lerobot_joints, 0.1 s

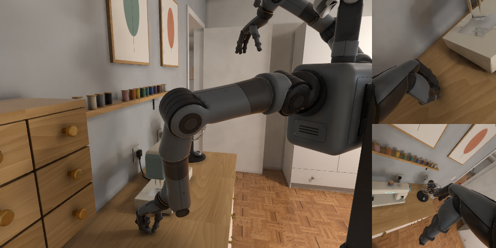R joints 128 60 -71 92 -80 98 -118, 438 -5 681, 0 0 -100, 100 0 0, 96, tips 17 -13 122, 29 106 124, 6 107 125, -18 107 121. L joints 22 87 -89 101 -7 -41 139, 401 497 20, 2 4 -100, -75 -66 -4, 13, tips 17 -31 123, 25 -60 125, 6 -60 125, -13 -40 59. Torso joints 846. Camera -319 765 585, 84 -50 -22, -51 -86 -1
{"right_j1.pos": 128.2, "right_j2.pos": 59.7, "right_j3.pos": -71.5, "right_j4.pos": 92.3, "right_j5.pos": -80.4, "right_j6.pos": 97.8, "right_j7.pos": -117.5, "right_grip.pos": 100, "right_thumb_x.pos": 16.8, "right_thumb_y.pos": -12.7, "right_thumb_z.pos": 121.9, "right_index_x.pos": 29.1, "right_index_y.pos": 105.9, "right_index_z.pos": 123.5, "right_middle_x.pos": 5.6, "right_middle_y.pos": 107.0, "right_middle_z.pos": 124.6, "right_ring_x.pos": -18.0, "right_ring_y.pos": 106.8, "right_ring_z.pos": 121.1, "left_j1.pos": 22.5, "left_j2.pos": 87.3, "left_j3.pos": -88.6, "left_j4.pos": 100.9, "left_j5.pos": -7.3, "left_j6.pos": -41.2, "left_j7.pos": 138.6, "left_grip.pos": 13, "left_thumb_x.pos": 16.9, "left_thumb_y.pos": -30.7, "left_thumb_z.pos": 123.3, "left_index_x.pos": 24.7, "left_index_y.pos": -60.2, "left_index_z.pos": 125.0, "left_middle_x.pos": 5.6, "left_middle_y.pos": -59.8, "left_middle_z.pos": 124.6, "left_ring_x.pos": -13.3, "left_ring_y.pos": -40.2, "left_ring_z.pos": 59.0, "t1.pos": 846.5}

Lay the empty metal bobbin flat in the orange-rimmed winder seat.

{"right_j1.pos": 128.2, "right_j2.pos": 59.9, "right_j3.pos": -71.4, "right_j4.pos": 92.4, "right_j5.pos": -80.4, "right_j6.pos": 97.8, "right_j7.pos": -117.5, "right_grip.pos": 100, "right_thumb_x.pos": 16.8, "right_thumb_y.pos": -12.7, "right_thumb_z.pos": 121.9, "right_index_x.pos": 29.1, "right_index_y.pos": 105.9, "right_index_z.pos": 123.5, "right_middle_x.pos": 5.6, "right_middle_y.pos": 107.0, "right_middle_z.pos": 124.6, "right_ring_x.pos": -18.0, "right_ring_y.pos": 106.8, "right_ring_z.pos": 121.1, "left_j1.pos": 23.1, "left_j2.pos": 91.8, "left_j3.pos": -87.8, "left_j4.pos": 106.0, "left_j5.pos": -5.3, "left_j6.pos": -41.8, "left_j7.pos": 136.8, "left_grip.pos": 0, "left_thumb_x.pos": 17.6, "left_thumb_y.pos": -37.7, "left_thumb_z.pos": 121.7, "left_index_x.pos": 24.7, "left_index_y.pos": -56.0, "left_index_z.pos": 123.7, "left_middle_x.pos": 5.6, "left_middle_y.pos": -57.0, "left_middle_z.pos": 123.2, "left_ring_x.pos": -13.2, "left_ring_y.pos": -40.2, "left_ring_z.pos": 58.0, "t1.pos": 846.6}
